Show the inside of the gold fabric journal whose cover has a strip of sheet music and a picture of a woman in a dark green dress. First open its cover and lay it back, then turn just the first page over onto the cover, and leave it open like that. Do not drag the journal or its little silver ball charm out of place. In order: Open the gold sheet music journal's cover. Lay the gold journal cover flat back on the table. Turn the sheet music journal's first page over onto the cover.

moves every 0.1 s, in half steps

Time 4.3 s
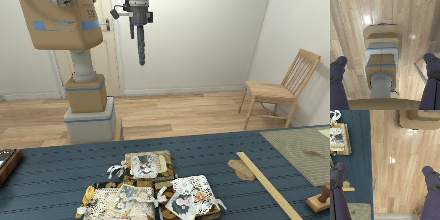C530 R477535406500600500483500599126t500426646i500574647e435440378 L455529496500600500516500401126t500575646i500426647e442453547

R497496501t500501500i500499500 L496498503
R498496495499506497500t500512500i500488500
R501496485499514493500
R502496472502524487500t500510499i500490499
R504496460503530484500t500507499i500490499
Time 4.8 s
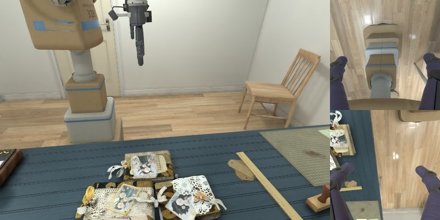C530 R479535402506600501495499600105t500439646i500560647e433442375 L455529496500600500516500401126t500575646i500426647e442453547

R506498456503534484500t500506500i500489500
R506500456502536483500t500506500i500488500
R505502458503538484500t500506500i500488500
R505504458503538484500t500507500i500488500
R505506458502538486500t500508500i500488500
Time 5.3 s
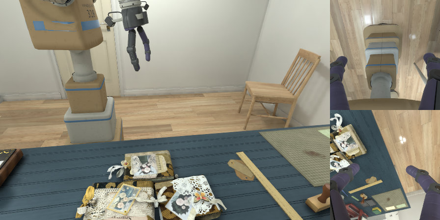C530 R481536390520598500527494596077t500449646i500543647e423450365 L455529496500600500516500401126t500575646i500426647e442453547

R505510458502538486500t500508500i500488500
R505512458504538487500t500508500i500488500
R505516458506538487500t500508500i500488500
R505518458505538489500t500509500i500495500
R503522457505538489500t500512500i500495500
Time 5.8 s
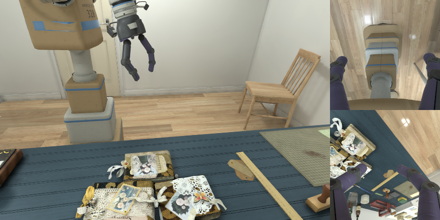C530 R483541378530595497557485581049t500462646i500528647e417460358 L455529496500600500516500401126t500575646i500426647e442453547

R505524458505538489500t500512500i500496500
R506528461507538490500t500505500i500498500
R506532461506540492500t500506499i500487497
R506534461505540494500t500504500i500499500
R508540460505540494500t500508498i500490497
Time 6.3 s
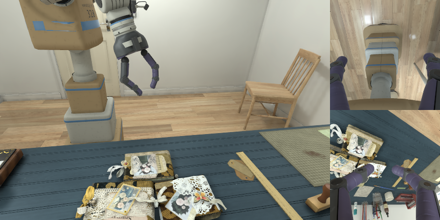C530 R486550367534594492579476556029t500474646i500520646e414467355 L455529496500600500516500401126t500575646i500426647e442453547

R512544461507540495500t500502500i500505501
R516552461504540495500
R520558463504540497500t500498501
R526568464500540496500
R534576467495538496500
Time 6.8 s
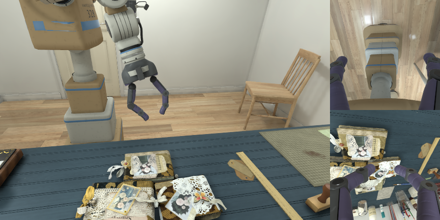C530 R492566357533593483593471523032t500475646i500524646e419481354 L455529496500600500516500401126t500575646i500426647e442453547

R541580475489534495500
R548574488481528493500
R547556500479520492500
R539536507479514492500
R523518507485508495500
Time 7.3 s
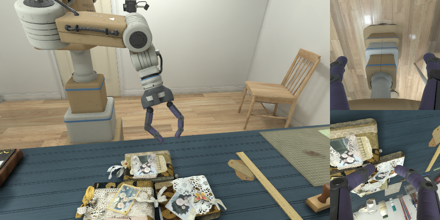C530 R503582354532588465595469508032t500475646i500524646e430508361 L455529496500600500516500401126t500575646i500426647e442453547

hold
hold
R497496501
hold
R500500491
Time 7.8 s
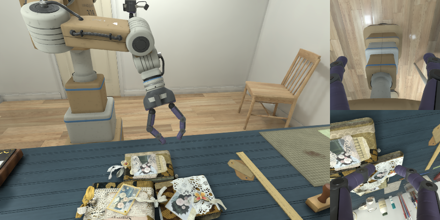C530 R504582354532587463595468509032t500475646i500524646e431510363 L455529496500600500516500401126t500575646i500426647e442453547

R503506475499500497500
R507514459
R508520451
R508528451
R507534452
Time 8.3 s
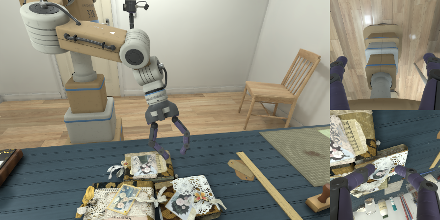C530 R507588342533587462594468508032t500475646i500524646e430511362 L455529496500600500516500401126t500575646i500426647e442453547

R507536459
R505534467
R502528477499500497500
R499522488
R497518496
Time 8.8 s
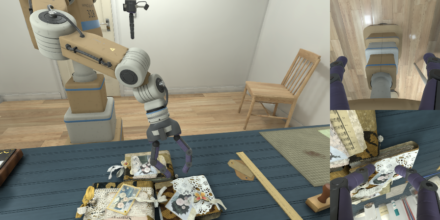C530 R508597335533586462594467508032t500475646i500524646e432515365 L455529496500600500516500401126t500575646i500426647e442453547

R497514501
R499508502
R498504504
R497504507
R495504511
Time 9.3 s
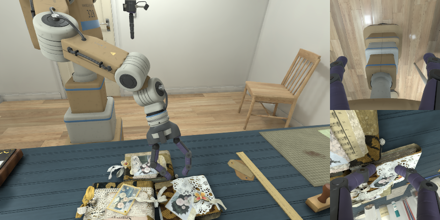C530 R508599336533586462594467509030t500477645i500524646e432516366 L455529496500600500516500401126t500575646i500426647e442453547

R493502514t500498501
R492500516t500496502
R491500522
R491502527t500495502
R492502530t500494502
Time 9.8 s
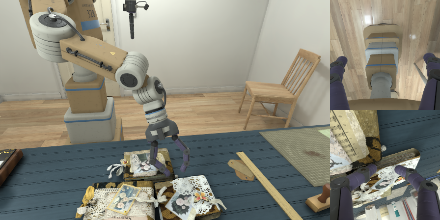C530 R507599339534586462594467509030t500478646i500524646e431516365 L455529496500600500516500401126t500575646i500426647e442453547

R493502528
R493502523t500493501
R493502519t500493501
R494502513
R496502509t500493502
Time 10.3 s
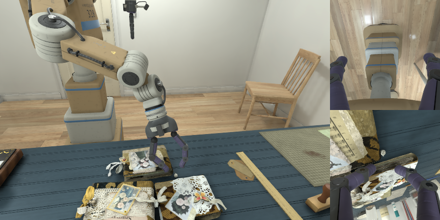C530 R506599342534586461594467509031t500476646i500524646e430517365 L455529496500600500516500401126t500575646i500426647e442453547

Rt500493502
hold
Rt500493501
hold
Rt500492501
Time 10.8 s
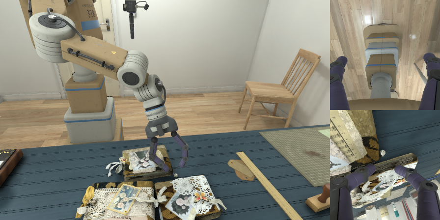C530 R507599343534586462594467509032t500476645i500524646e430517365 L455529496500600500516500401126t500575646i500426647e442453547

Rt500492502
hold
hold
Rt500492502
hold
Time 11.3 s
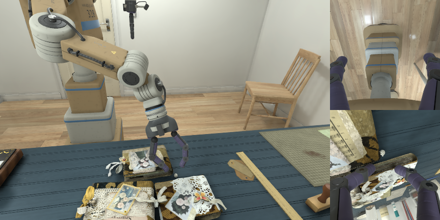C530 R507599343534586462594467509032t500475646i500524646e430517365 L455529496500600500516500401126t500575646i500426647e442453547

hold
hold
hold
hold
Rt500492502
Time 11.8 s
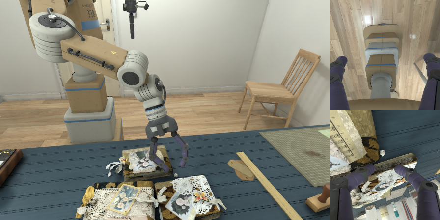C530 R507599343534586462594467509032t500475646i500524646e430517365 L455529496500600500516500401126t500575646i500426647e442453547

hold
hold
hold
hold
hold
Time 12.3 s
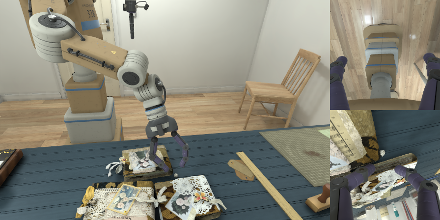C530 R507599343534586462594467509033t500475646i500524646e430517365 L455529496500600500516500401126t500575646i500426647e442453547

hold
hold
hold
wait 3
R494502508
R494500508
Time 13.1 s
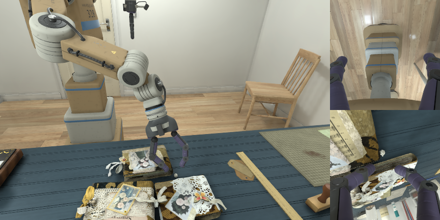C530 R507599343534586462594467509033t500474646i500524646e430517365 L455529496500600500516500401126t500575646i500426647e442453547

R494496508
R496486505t500499500
R490478506499500497500t500501499
R482470509498500495500t500503499
R468468516499502493500t500505499
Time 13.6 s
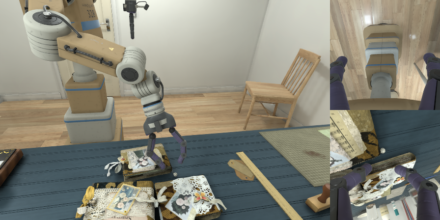C530 R505596344535585462594466509038t500470647i500524646e428515363 L455529496500600500516500401126t500575646i500426647e442453547

R455470525497502492500t500505499
R436474536497502492500
R420480546497502492500
R412488549499500493500
R407494551499500493500
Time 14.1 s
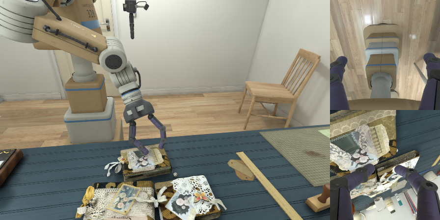C530 R489591353541582459591459509033t500474646i500524646e419502356 L455529496500600500516500401126t500575646i500426647e442453547

R410498548497500492500
R417502542497502492500
R430504535498502495500
R446504525500500496500
R469500514499500497500
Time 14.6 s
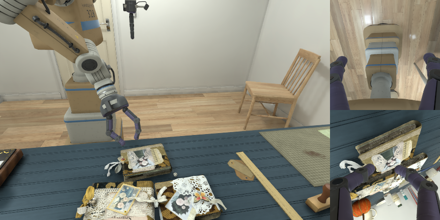C530 R470592363545579458588454509033t500475646i500524646e417494354 L455529496500600500516500401126t500575646i500426647e442453547

R487498505
hold
hold
hold
hold
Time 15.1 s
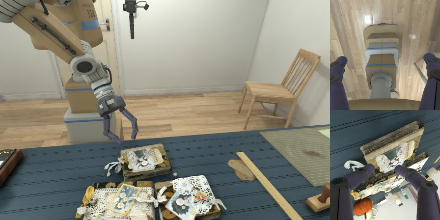C530 R468592363545578457588454509033t500475646i500524646e417494354 L455529496500600500516500401126t500575646i500426647e442453547

R496494503
hold
R496494503
hold
hold
hold
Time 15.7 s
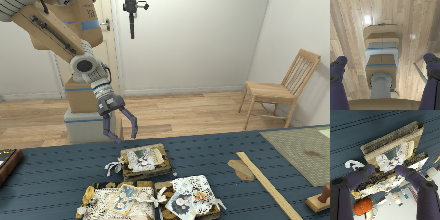C530 R468592364545578457588454509033t500475646i500524646e417493354 L455529496500600500516500401126t500575646i500426647e442453547

R492508498
R486516493500498500500
R480526490
R482528487500496500500
R486528489
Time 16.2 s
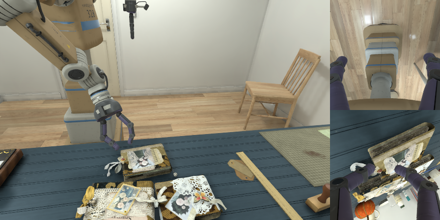C530 R465597362545579458588454510033t500475646i500524646e415496354 L455529496500600500516500401126t500575646i500426647e442453547

R493526492501496498500
R499520497
R504512500500496500500
R506504501500498500500
R506500501
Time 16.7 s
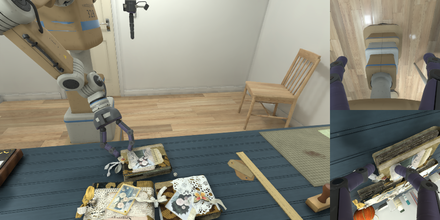C530 R466602360547579460588454512033t500475646i500524646e413500354 L455529496500600500516500401126t500575646i500426647e442453547

R505498503
R505496504
R503490504
R501484503
R504474502
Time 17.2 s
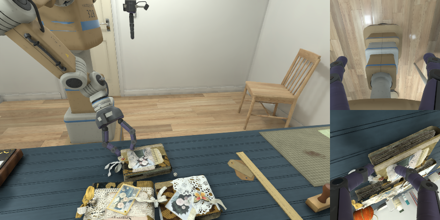C530 R467601361547579460588454512033t500474646i500524646e414500354 L455529496500600500516500401126t500575646i500426647e442453547

R505468503
R509458504t500501500
R514452507
R522446509
R526446510
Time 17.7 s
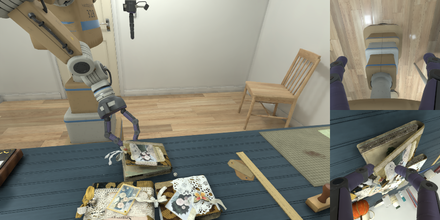C530 R471591362547579460588454512033t500475646i500524646e418491354 L455529496500600500516500401126t500575646i500426647e442453547

R519460507
hold
hold
hold
hold
hold
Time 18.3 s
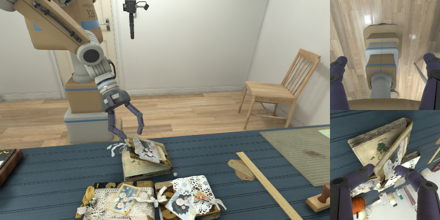C530 R474586362547579460588454512033t500475646i500524646e419488354 L455529496500600500516500401126t500575646i500426647e442453547

hold
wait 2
R511484510493494505500
R526472519487490509500
R538464523482486514500e508590515
R542464523479484516500e533604527
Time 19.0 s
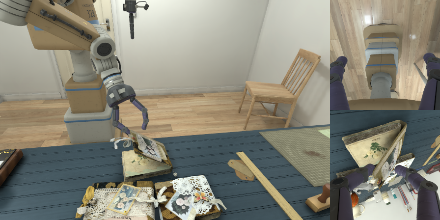C530 R478583365545578457589460520033t500475646i500524646e419497355 L455529496500600500516500401126t500575646i500426647e442453547

R546468524480482515500e559574535
R536478517484486510500e567516528
R526484510489490510500e562478519
R521484503489492508500e554466517
R520486505489492508500e552466516
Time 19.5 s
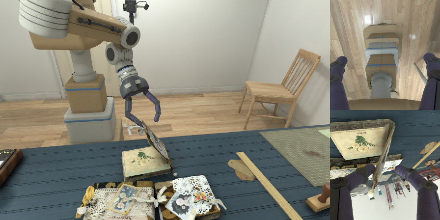C530 R487578369543577453589472536033t500475646i500524646e433501361 L455529496500600500516500401126t500575646i500426647e442453547

R522486504489490510500e550470522
R536484508483484516500e559472526
R544484510480476519500e557474534
R544486510479472521500e550476535
R536492508479472521500e541484531
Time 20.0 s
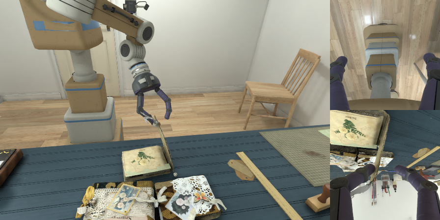C530 R496575370540576448584491553033t500475646i500524646e446494367 L455529496500600500516500401126t500575646i500426647e442453547

R530496506480472519500e535482528
R528500507480472519500e535482528
R524504505481472517500e528486525
R526508506480470519500
R528512507480470519500
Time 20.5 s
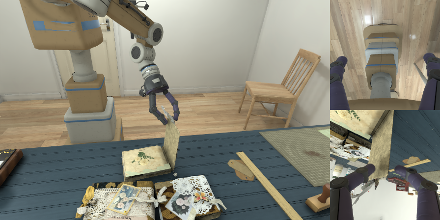C530 R504577371541573445568516572033t500475646i500524646e454491374 L455529496500600500516500401126t500575646i500426647e442453547

R527516509480472519500
R529520509480472519500
R528522511482472520500
R528526511482472520500
R528528511482472520500
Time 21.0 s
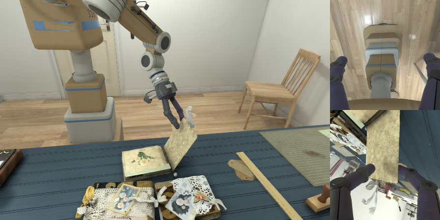C530 R513583372542571443543540581033t500475646i500524646e460494382 L455529496500600500516500401126t500575646i500426647e442453547

R523532511482472520500
R520536510482472520500
R518538509483472521500e509534527
R516542508482472523500e507534523
R513544506482472523500e505538527
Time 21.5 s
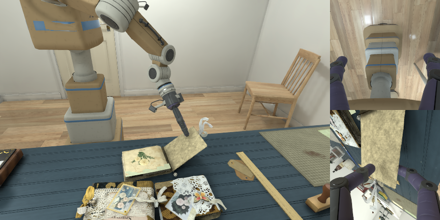C530 R519594374543569442513558580033t500475646i500525646e464501390 L455529496500600500516500401126t500575646i500426647e442453547

R510542507483474521500e503536526
R506536505487478518500
R500526504493486510500
R495512506504502495500
R492502507512518484500
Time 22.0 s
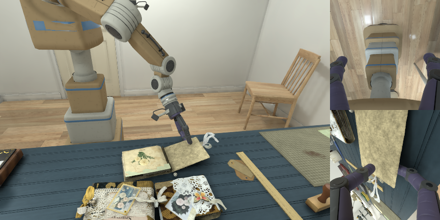C530 R521602375543569442496565576033t500475646i500525646e464508394 L455529496500600500516500401126t500575646i500426647e442453547

R491498514515524478500
R492500516515526478500
R494500517517526479500
R497502516518526477500
R498502513518526477500
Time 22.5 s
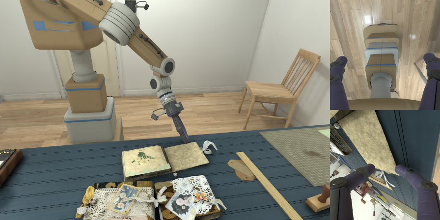C530 R520604379543570443525552582033t500475646i500525646e463511394 L455529496500600500516500401126t500575646i500426647e442453547

R500502509516526477500
R502502505516528477500
R502502505518526477500
R502502505517526479500
R499502506515526478500
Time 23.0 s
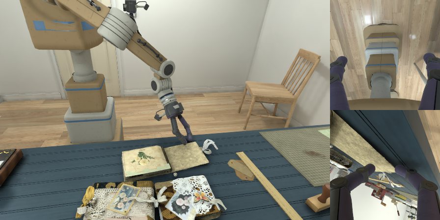C530 R521605380543570443553532579033t500475646i500525646e462514394 L455529496500600500516500401126t500575646i500426647e442453547

R498502508515526478500
R497502505514522480500
R496500503512518484500
R496498503507512490500
hold
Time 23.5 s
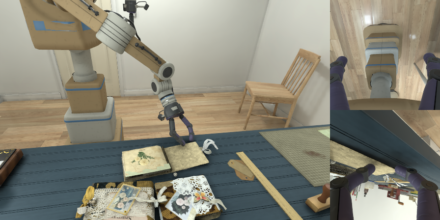C530 R521606381543569442570515570033t500475646i500525646e460517394 L455529496500600500516500401126t500575646i500426647e442453547

R496498503501502498500
R497496501
hold
hold
R486476506506506496500e501486489
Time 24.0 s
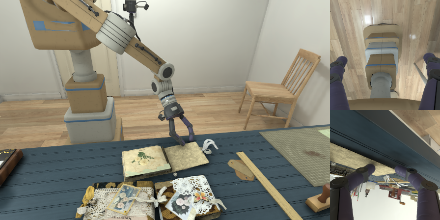C530 R520606381543570442571514569033t500475646i500525646e460517394 L455529496500600500516500401126t500575646i500426647e442453547

R471456508512514493500
R449446504520522492500
R429448495522528491500
R412452484525530490500
R401460475523530489500
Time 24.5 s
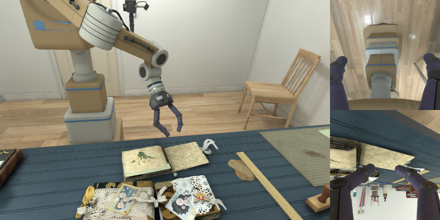C530 R505595380538576448584495554033t500475646i500525646e454512381 L455529496500600500516500401126t500575646i500426647e442453547

R396470468522528491500e446474432
R394478462522528491500e439468433
R394486458522528491500e430462433
R395492456522528491500
R411498459521524493500
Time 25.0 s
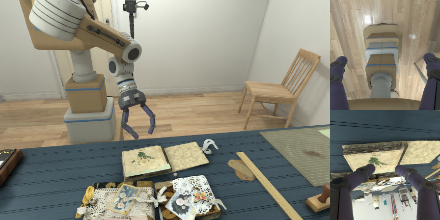C530 R479592370533583455593479530033t500475646i500525646e437503363 L455529496500600500516500401126t500575646i500426647e442453547

R432500467516520494500
R462498482510512498500
R485496495
hold
hold
